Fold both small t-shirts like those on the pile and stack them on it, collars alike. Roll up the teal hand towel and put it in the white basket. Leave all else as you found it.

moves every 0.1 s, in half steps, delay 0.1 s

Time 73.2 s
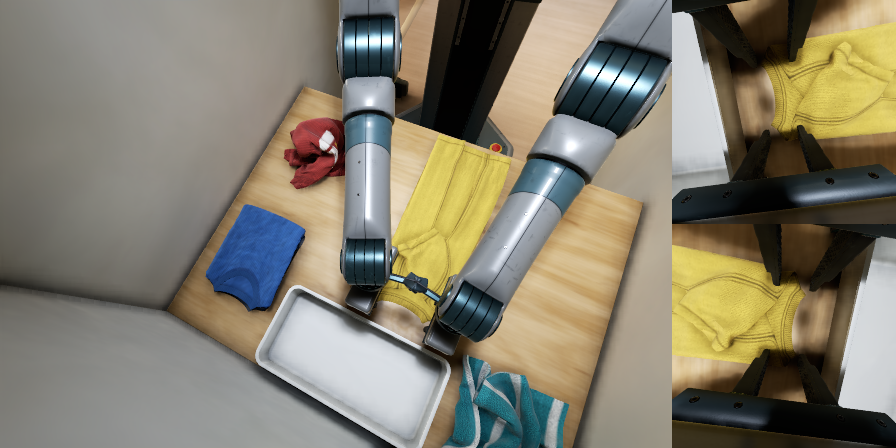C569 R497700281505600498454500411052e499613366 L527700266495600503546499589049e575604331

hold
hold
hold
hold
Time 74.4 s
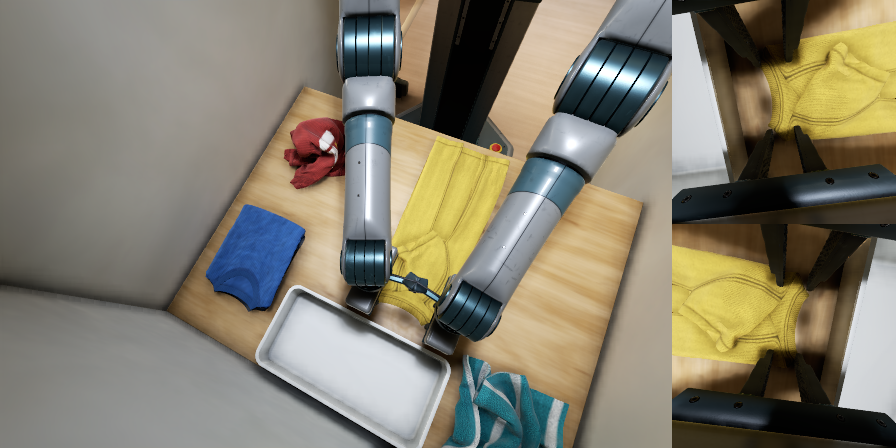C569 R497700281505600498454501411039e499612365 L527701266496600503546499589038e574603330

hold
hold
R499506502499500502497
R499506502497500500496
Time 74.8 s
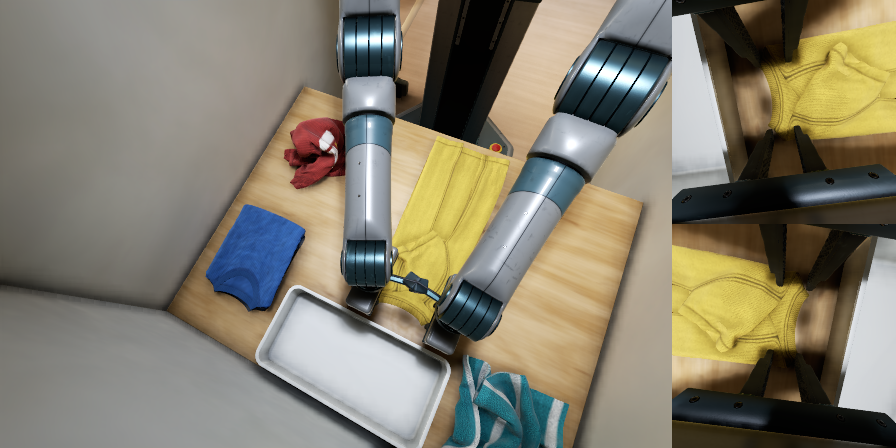C569 R497700281505600499454501411039e499612364 L527700266496600503546500589038e575603330

R499506502497500500509
hold
R500506503497500500494 L502504504500500500494
hold
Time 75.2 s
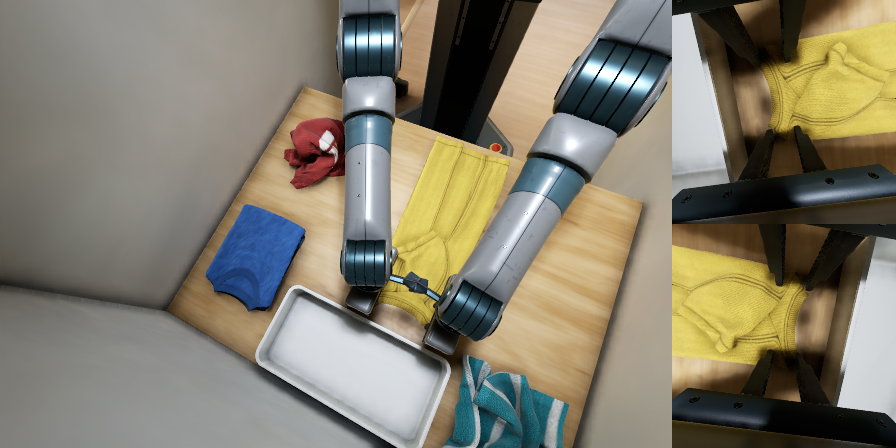C569 R497700280505600498454500411039e499612365 L527700266495600503546500589038e575603330

hold
R500506503500500500500
L500504503499500502497
hold
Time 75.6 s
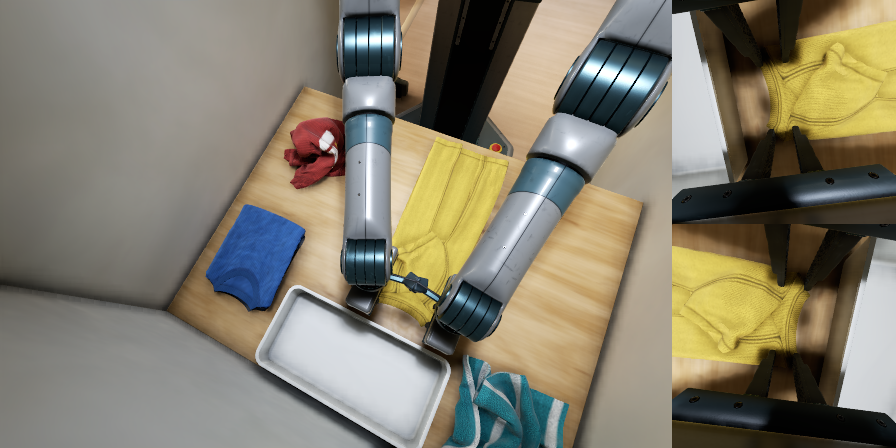C569 R497700281505600498454500411031e499613365 L527700266496600503546499589029e574603330

R500506503500500500494 L502504504499500502495
L502504504
hold
hold
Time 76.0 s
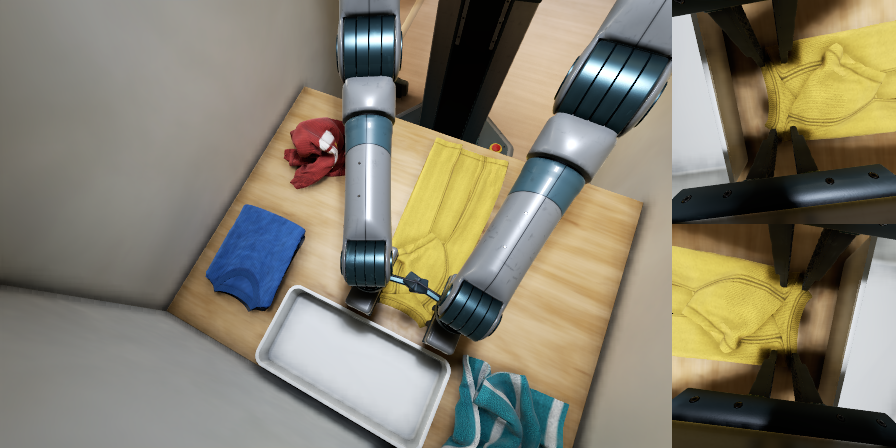C569 R497700281505600499454501411026e499612364 L527700266495600503546500589024e575603330

R500506503497500500493 L502504504500500500494
hold
R499506502497500500493 L502504504500500500493
hold
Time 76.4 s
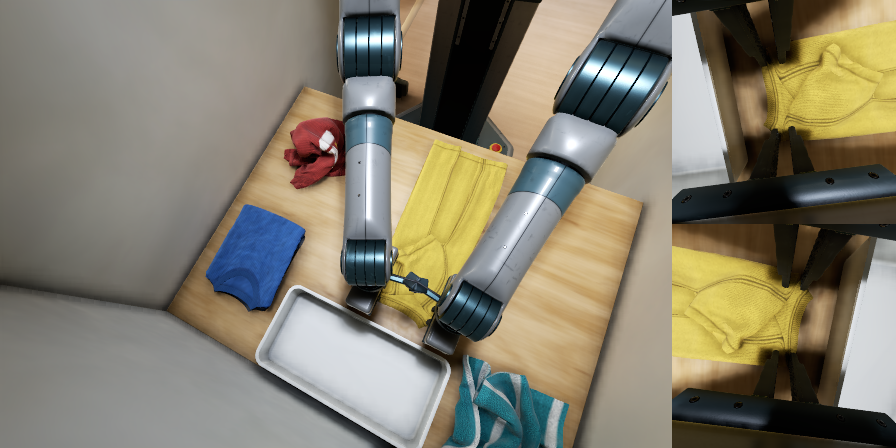C569 R497700281505600498454500411013e499612365 L527701266496600503546499589012e575603330

hold
R499506504500500500495 L502504504499500502496
hold
R499506504
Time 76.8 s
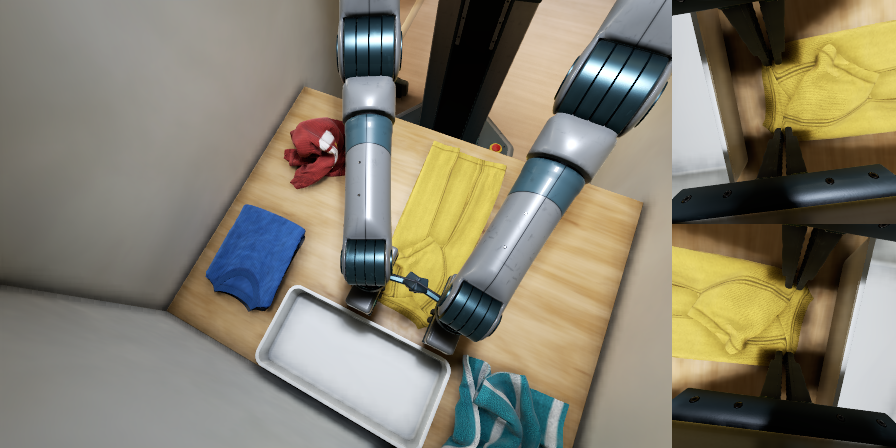C569 R497700281505600498454500411007e499613365 L527701266495600503546500589007e575603330

hold
hold
L502504504500500500495
hold
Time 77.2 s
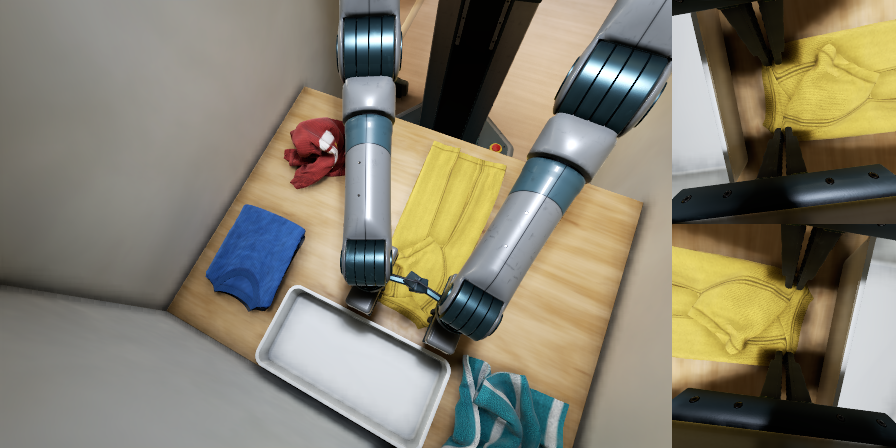C569 R497700281505600498454500411007e499612365 L527700266495600502546500589002e575604330

hold
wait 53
R499492504499500502500 L502492504
R499480504498500503500 L503478505497500500500
R499466507496500502495 L505466507496500502500
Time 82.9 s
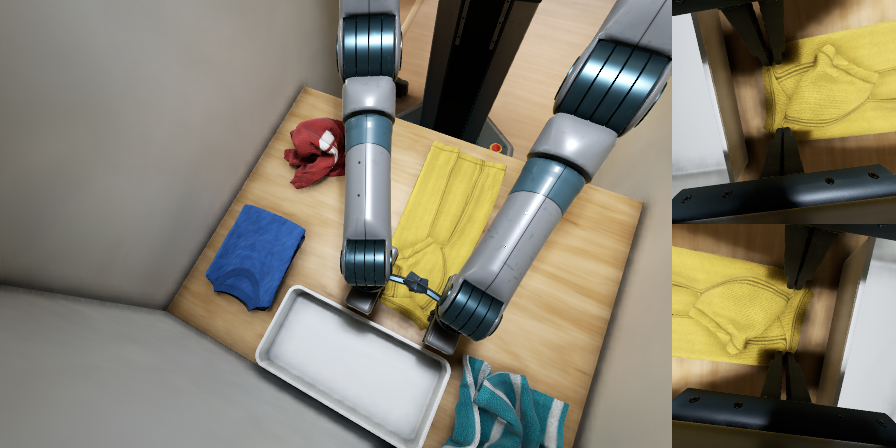C569 R497700280505600498454500411007e499613365 L527700266495600503546500589002e575604330

R503456510495500503500 L505456509
R506450512493500502500 L507450513495500503500
R507448513495500503500 L507448513493500502500
R506448515495500503500 L508446516493500502500
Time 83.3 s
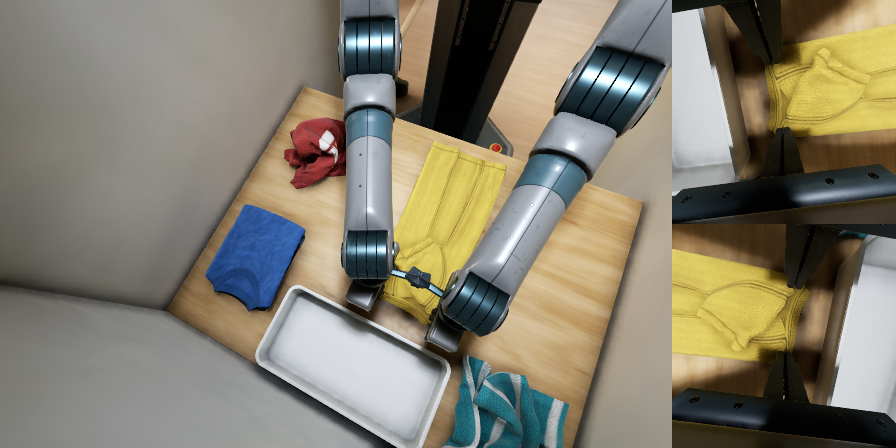C569 R498695281504600495454497411003e499617369 L527695266494600500546502589002e579610335

R508446519495500503500 L511446519493498502500
R510444523495500503500 L513444523495498503500
R512442527493500502500 L515442527495500503500
R515442532493502502500 L517440534495500503500
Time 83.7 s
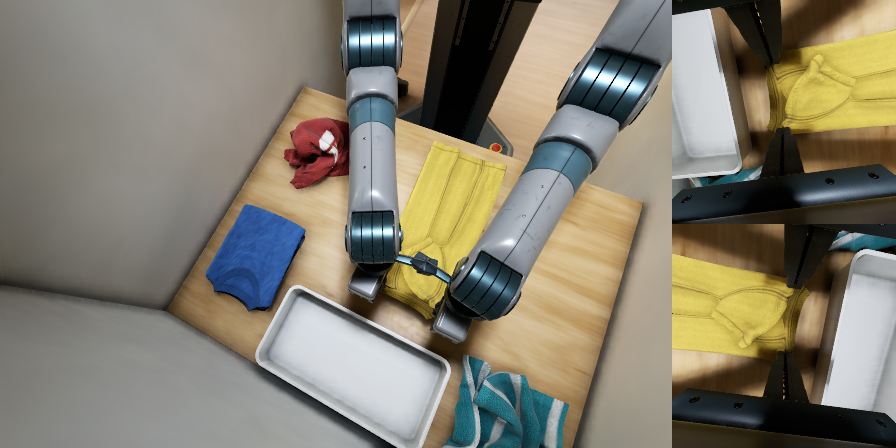C569 R499687283502600492454494411003e500621374 L528687268492600497545507589002e584617340

R517440536492502504500 L519440538493500502500
R521442542493502505500 L522442543493500502500e522534540
R521444544493500505500e520524536 L524446544493500502500
R518458535 L518458535
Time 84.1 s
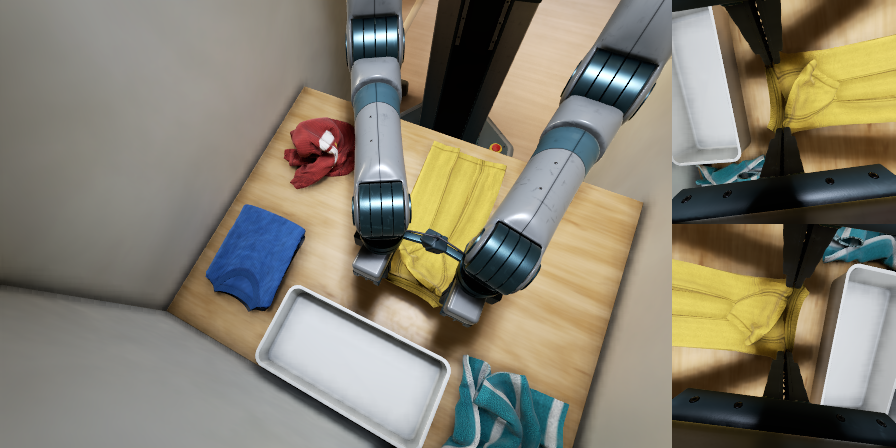C569 R501679288500599489454490412003e502625381 L530679273491599494545510589002e588622346

hold
hold
hold
hold
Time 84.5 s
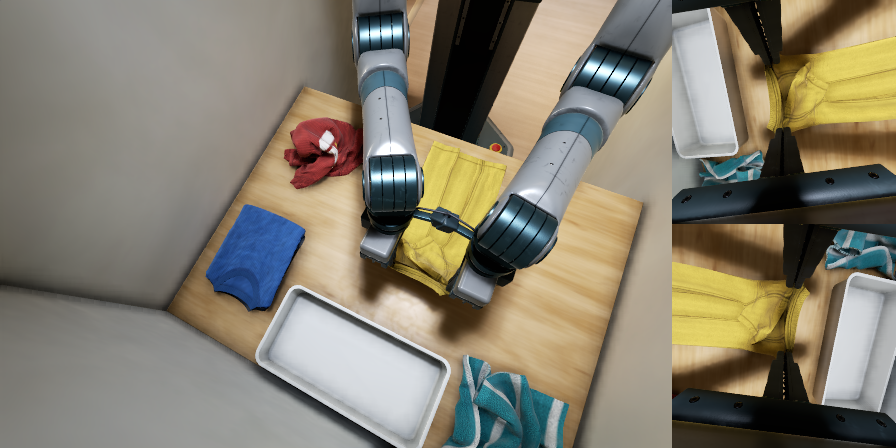C569 R503673292499599486454487412003e504628384 L533673278490599491545513588002e590625350

hold
hold
L500498503499500502500
hold
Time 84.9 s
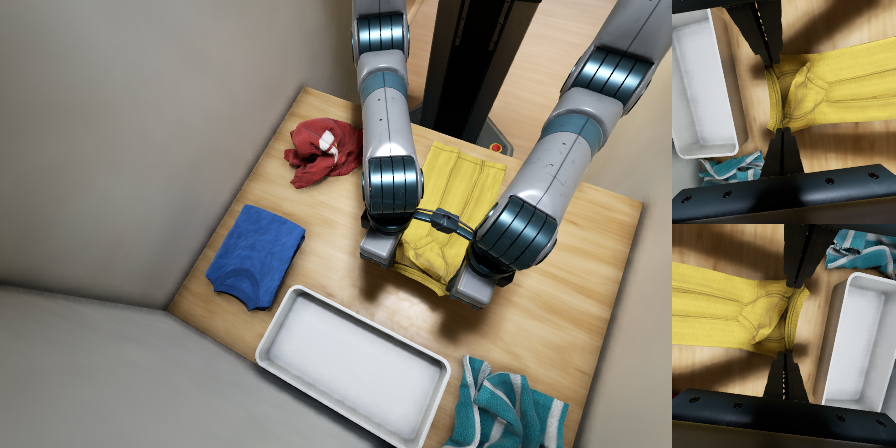C569 R503673292499599486454487412003e504628384 L533673277490599491545512588002e590625350

hold
hold
R508482519496500502500 L511482519497500500500
R519468538495500503500 L519466538493500502500
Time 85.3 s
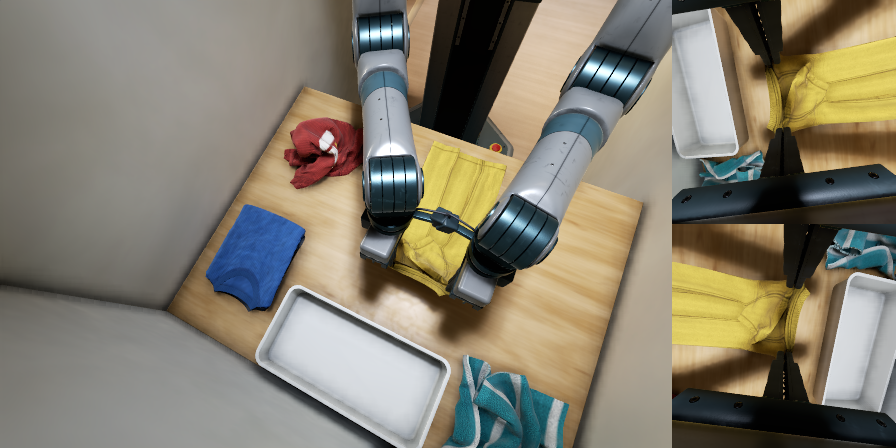C569 R503673292499599486454487412003e504628384 L533673277489599491545513588002e590625350

R527456557492502504500 L528454555492500504500
R534452567492502504500 L534452567492498504500
R536454574492502504500 L537456572492498504500
R538458575492500504500 L539460574492498504500
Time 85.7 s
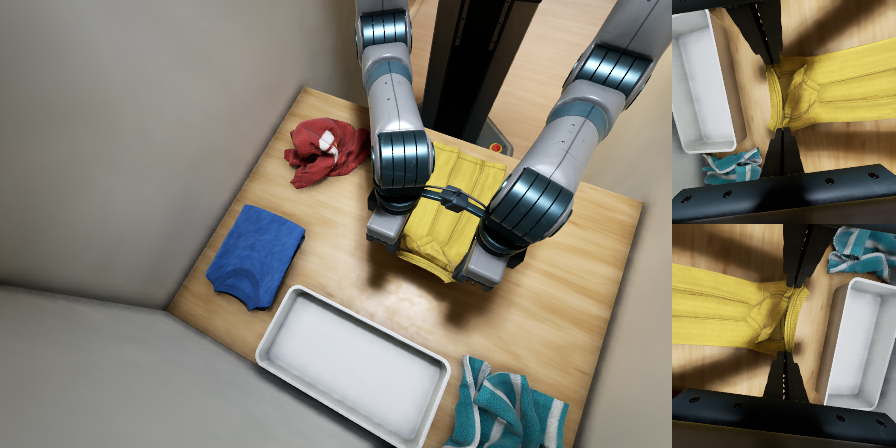C569 R506668299497598483454483413003e506631390 L536668284488598487545517588002e594630356

R538464578493500505500 L541466578492500504500
R541470580492500504500 L541470580492500504500e538532565
R543476585492500504500 L543476585492500504500e539530571
R543482587491500505500 L543482587492500504500
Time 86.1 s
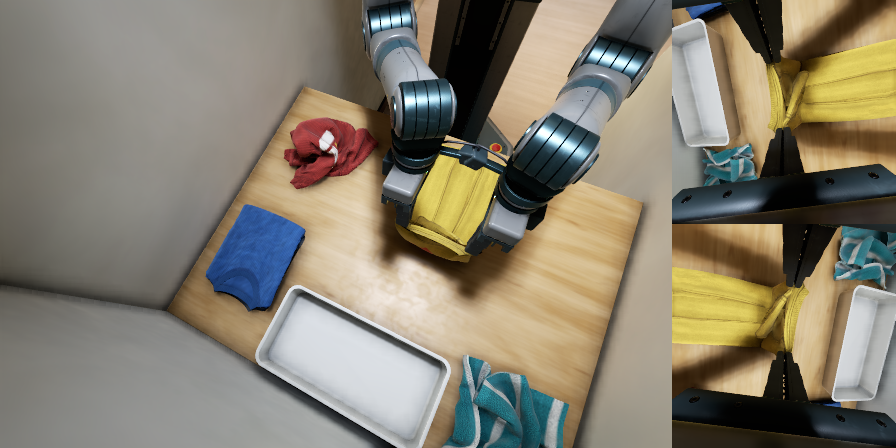C569 R512662310495597478454478414003e509635400 L542662295485597483544522587002e601635365

R543488587491500505500e530522582 L543488587492500504500
R543494587491502505500 L543494587492500504500
R542500586492502504500 L543502585492500504500
R542506586492502504500 L544506583492500504500
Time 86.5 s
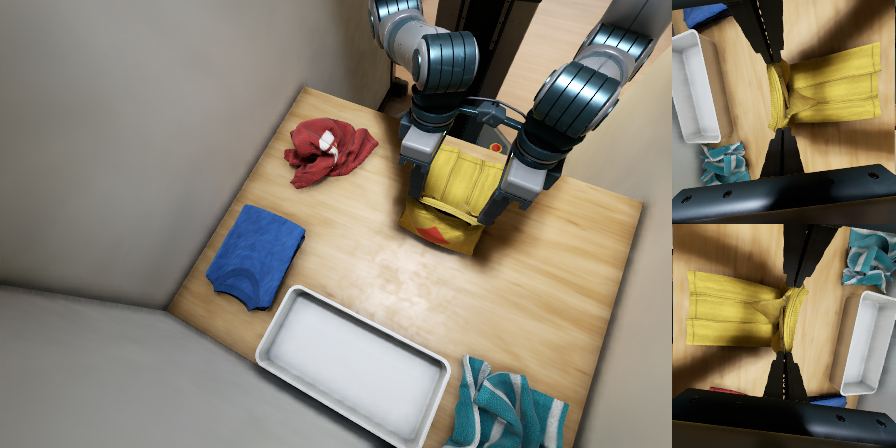C569 R519660323492596473455473415003e513639413 L549660308483596478543527586002e608639377

R541514583492500504500 L543514582492500504500e560514592
R540520582491500505500 L541518580492500504500
R538526578491500505500 L538526578491498505500
R536530574491500505500 L537530572491498505500
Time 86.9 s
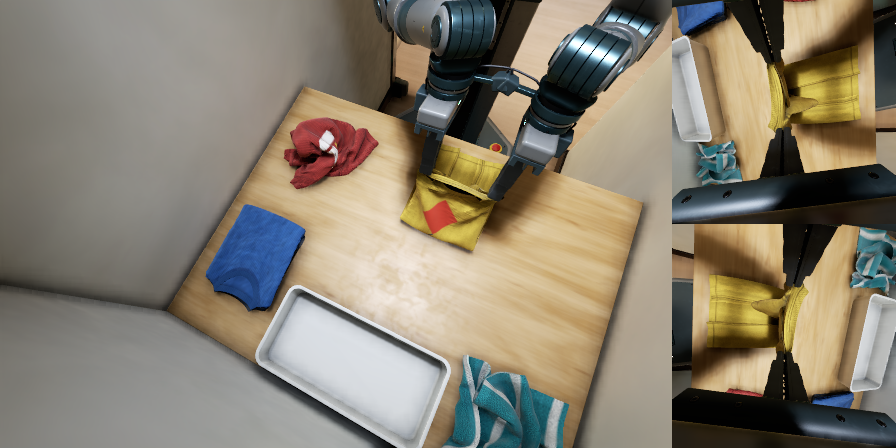C569 R524661334490595470455469416003e516641428 L554661319481595474542531585002e617642391

R534536570492500504500 L534536570491498505500
R532540566492500504500 L533538564492500504500
R530544559492500504500 L530544559492500504500e564488591
R525546555492502504500 L526546554492500504500
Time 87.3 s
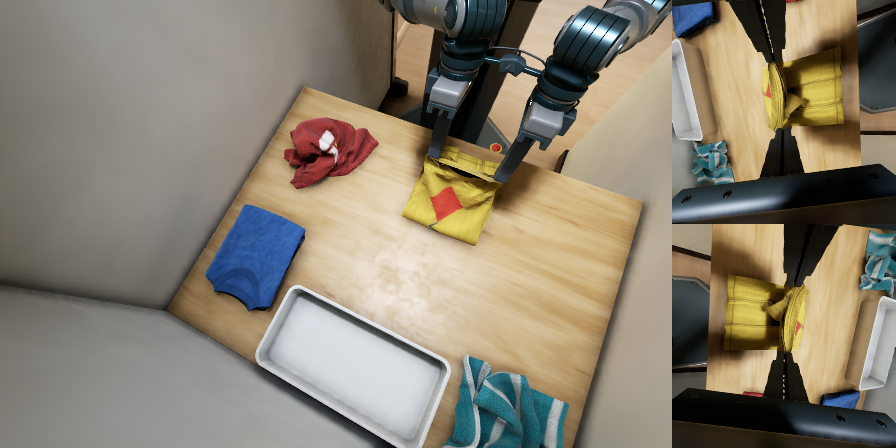C569 R530666345488593465456464418003e516642443 L560666330479593470541536584002e628642406

R525548550492500504500 L523548548492500504500
R523550546492500504500 L521550544492500504500
R519552540492500504500 L519552540492500504500
R517552534492500504500 L518552535492500504500
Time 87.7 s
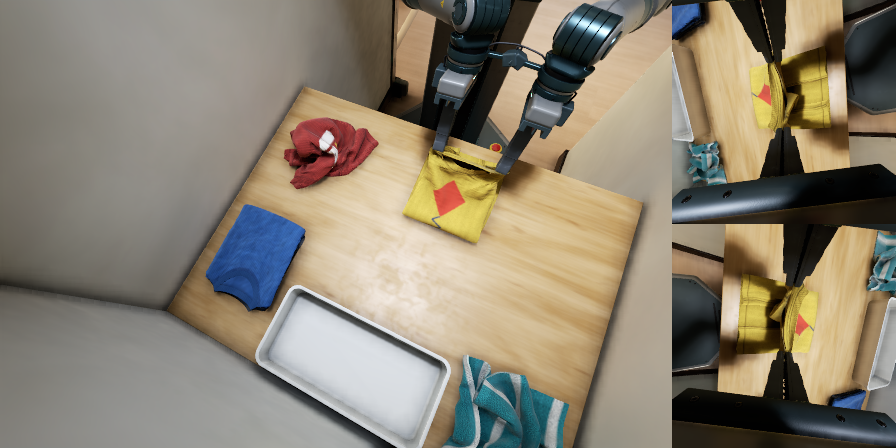C569 R534674354485591461456459420003e516641455 L564674338477591466540541582002e637639418

R513552528 L515552530492500504500
R512552524495500503500 L512552524492500504500
R510550520493500502500 L509550517
R506550518493500502500 L508548516495500503500e518486535
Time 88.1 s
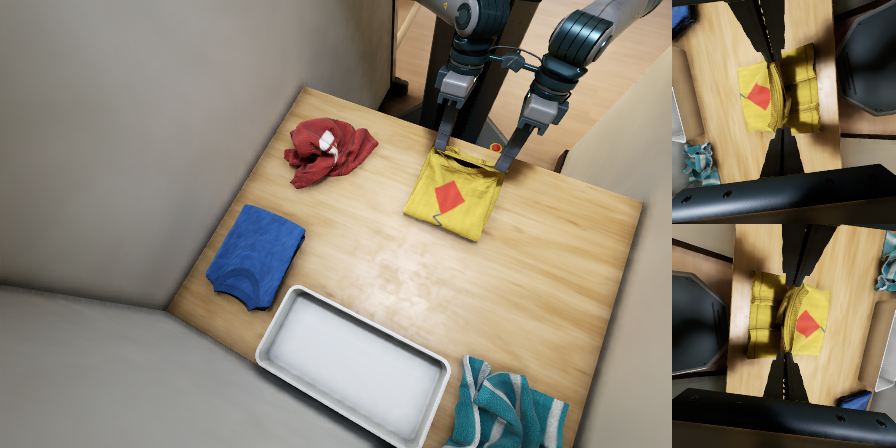C569 R537682359484589458457455421003e514639463 L567683343475589462539545580002e644636426

R505546514493500502500 L506546512495500503500e513488528
R503544510495500503500 L504544511495498503500
R502540507495502503500 L502540507493498502500
R502536504 L502536504
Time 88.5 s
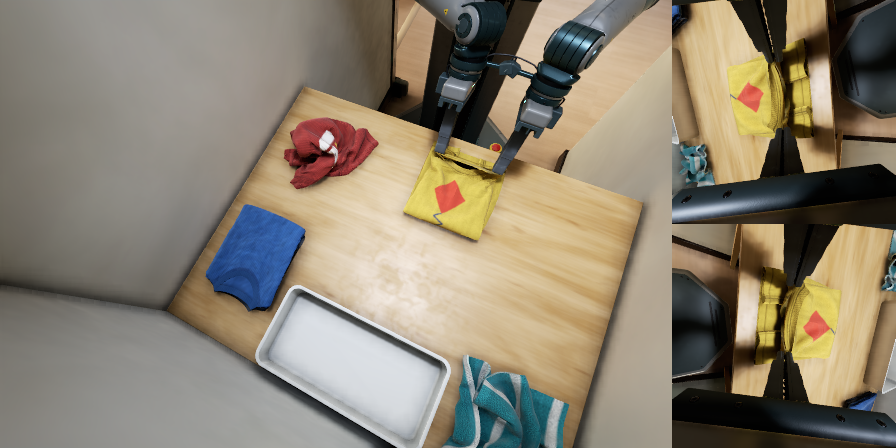C569 R538690361482588455458452423003e513639467 L568690345474588460538548579002e647634431

R500526503 L500526503496500502500
R499514502497500500500
R499506502
hold
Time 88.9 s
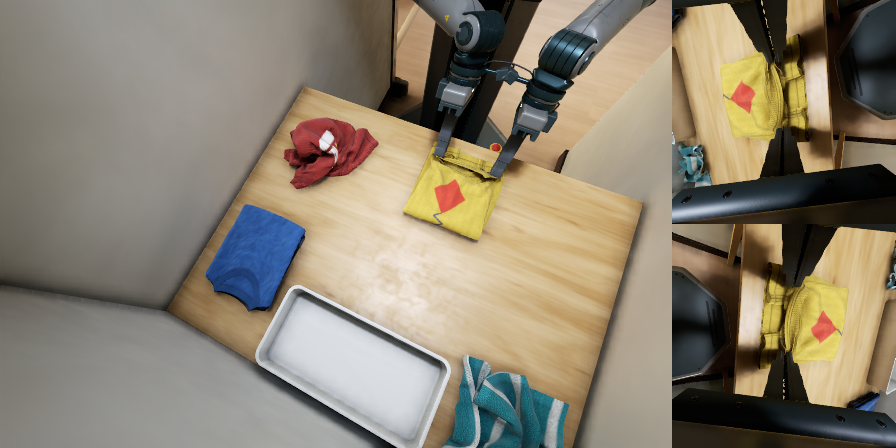C569 R538695361481587454458450424003e512638468 L568695346473587458537550578002e647633432

hold
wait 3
R498500499 L498500499
R497500498
hold
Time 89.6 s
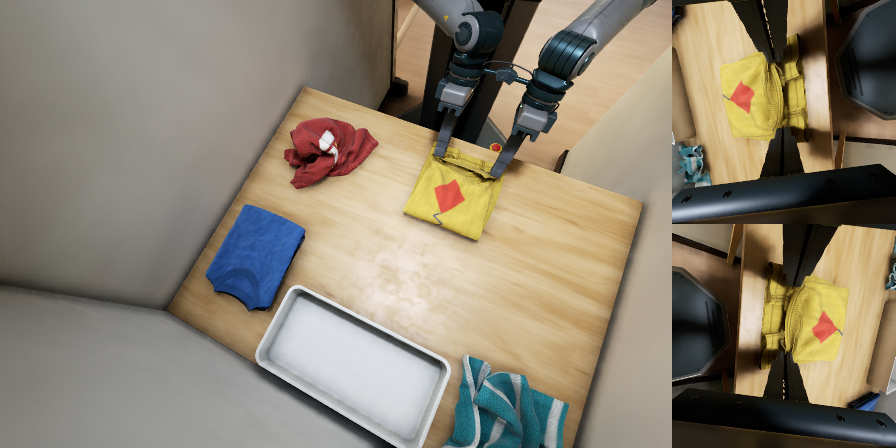C569 R538695361481586453458450424003e512638468 L568695346473586458537550578002e648633432

L498500499
hold
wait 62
R500500500498500503500 L500500500496500502500
R500502503493500505500 L499500502492500504500
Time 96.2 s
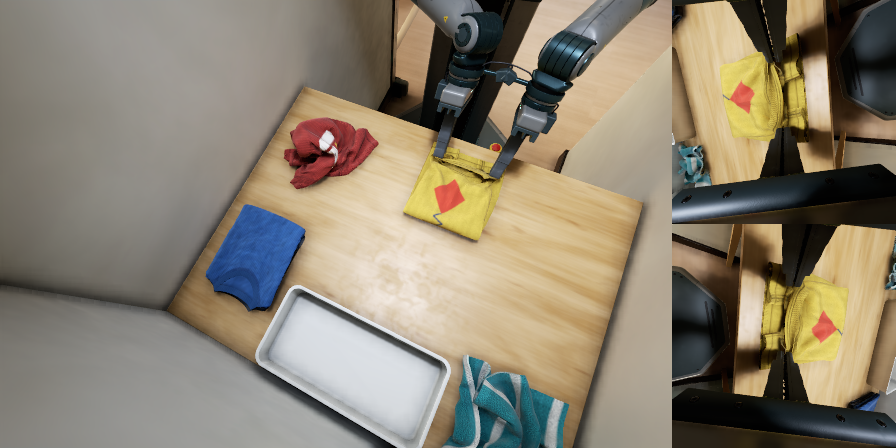C569 R538695361481586453458450424003e512638468 L568695345473586458537550578002e647634432

R500504503487500507500 L500504503487498507500
R502504504483502509500 L500504503483498509500
R502504504483502509500 L502504504483498509500
R502502504484500508510 L502502504484500508510
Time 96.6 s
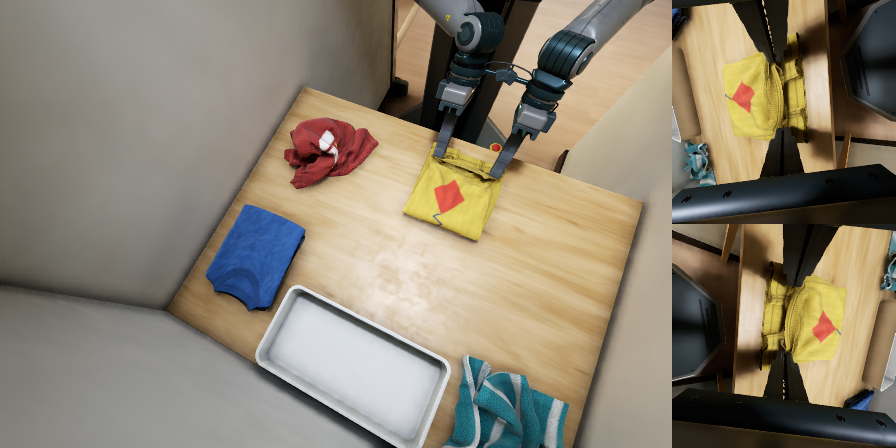C569 R538696361479583449459445427003e512638470 L568696346471583453535555576002e649632435

R500502500489500504506 L500502503489500504507
R498500499493500502503 L498500499493500502504
R498498499 L497496498
R498496499 L498496499
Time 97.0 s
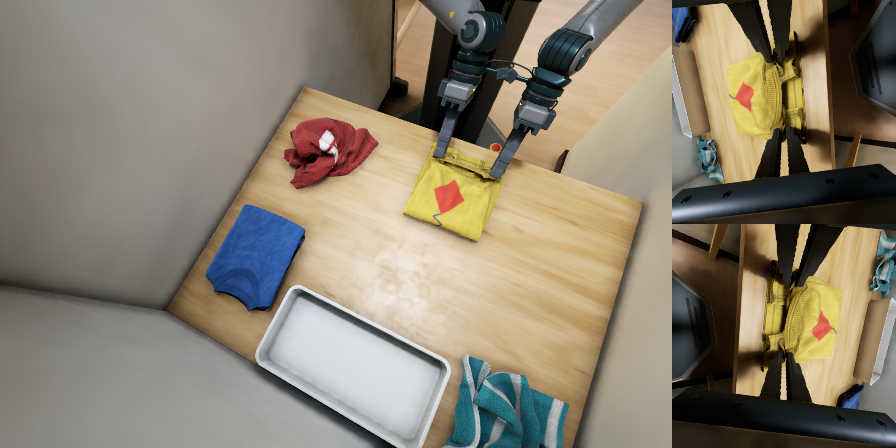C569 R538696361476579444461439431013e512637472 L568696346468579447533561572016e650630439

R502496504 L502496504
R505496509 L504496511
R510496520503500500500 L508496519503500500500
R513496528504500498500 L513498528504500498500
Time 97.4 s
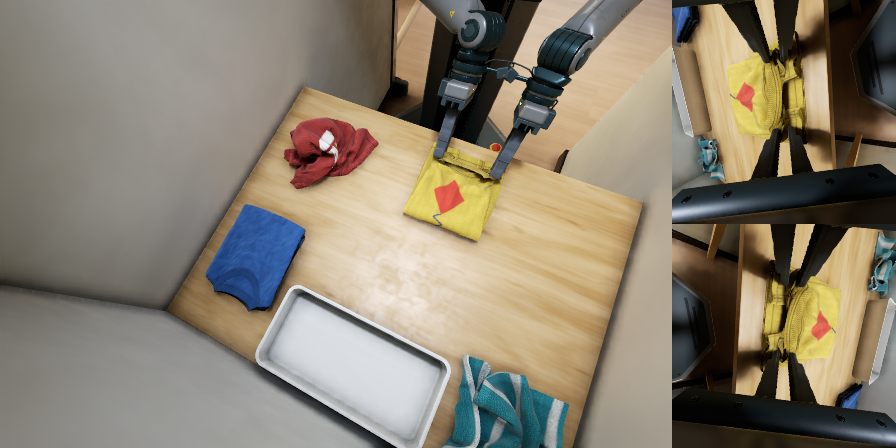C569 R538696361475579443461438431016e512637473 L568696346468579447533561572016e650630439

R518498535505500497500 L518498535507500498500
R520498539508500496500 L522498540508500496500
R522498543508500496500 L522498543508500496500
R522498543509500495500 L521498544509502495500
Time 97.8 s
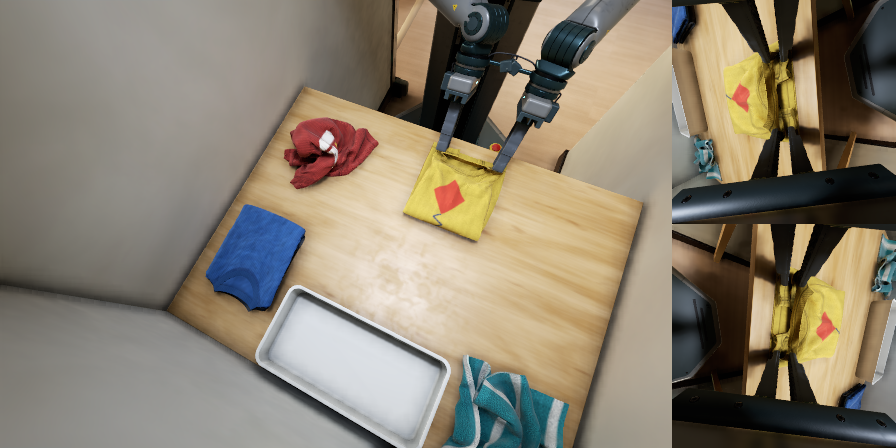C569 R540695366477580445460441430016e513636476 L571695351469580449534559573016e653628442

R519498540509498495500 L519498540509502495500
R516496535511498493500 L517496536511502493500
R512488530513498493500 L513488528513500493500
R512480524516500492500 L512480524516500492500
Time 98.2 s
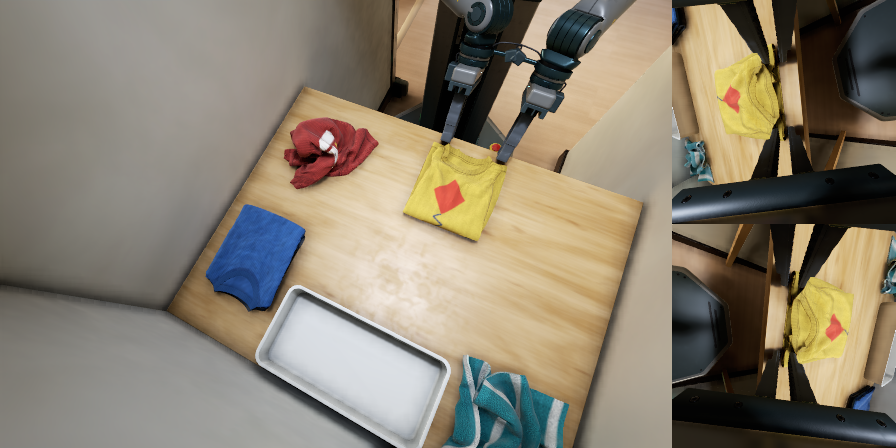C569 R544695373479584449459445427016e515634479 L574695357471584453536555576016e655626444

R510466520520500490500 L510468520520500490500e489510489
R511460519523498490500 L509458517521502489500e484514482
R507458513521498489500 L507458513521502489500
R504464511517498491500 L504464511517502491500
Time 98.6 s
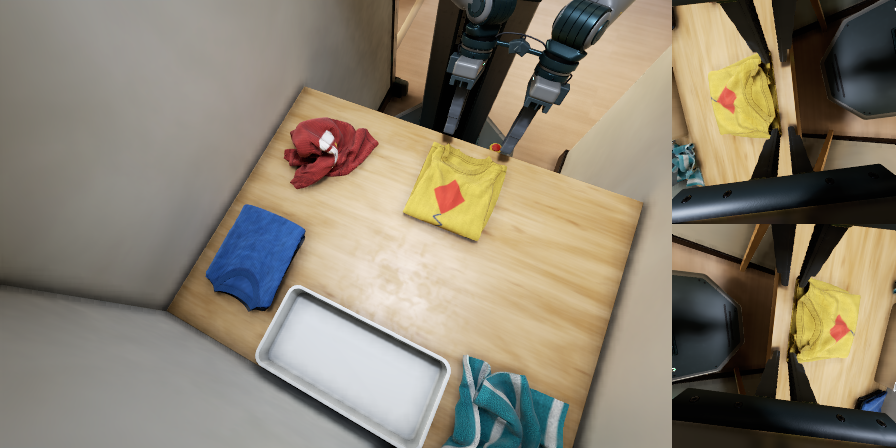C569 R545691376483589457457454422016e517634479 L576691361475589461538546580016e655627443

R502474507 L502476507
R502486504 L499486504507500495500
L500494503
L499498502501500498500
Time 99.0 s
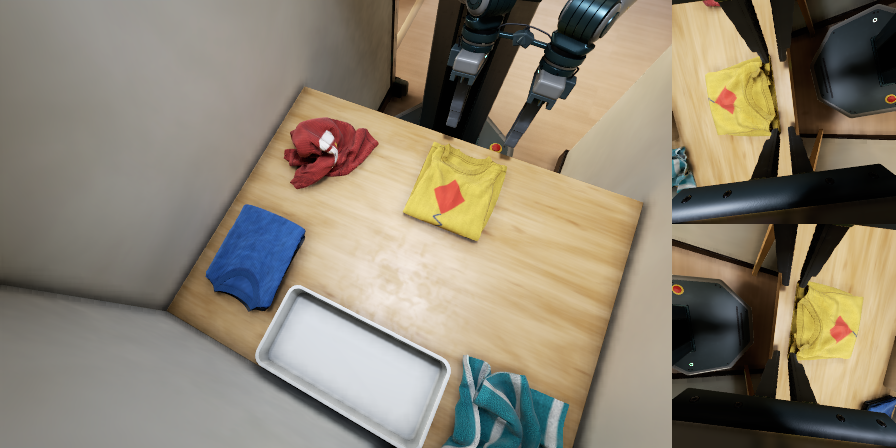C569 R546686377487592464456462419016e519634478 L576687362478592468541538583016e653629441

hold
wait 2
R493500499503500500500 L500498500
R479504501507502498500e502500497
R456506504512502497500e502502494
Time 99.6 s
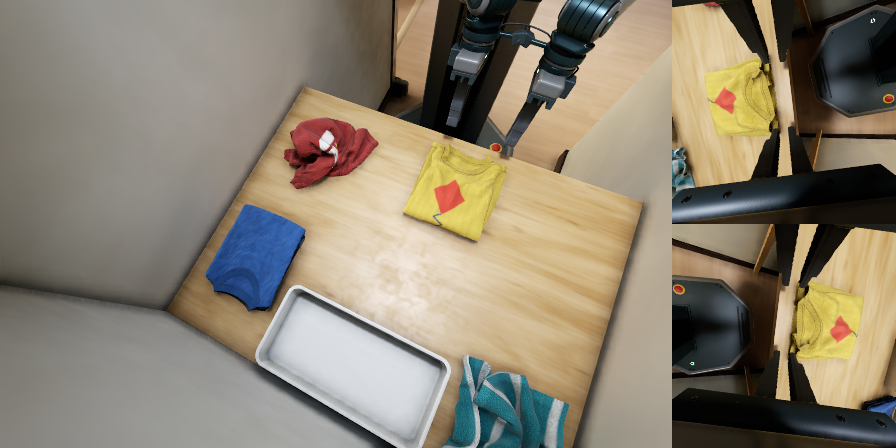C569 R546686378487593465456463418016e519634478 L576686362479593469541537583016e652629441

R433510508519504495500e503502492
R415508512525502494500e504504488
R404506516527502491500e504504485
R400502521527500488500e504504485
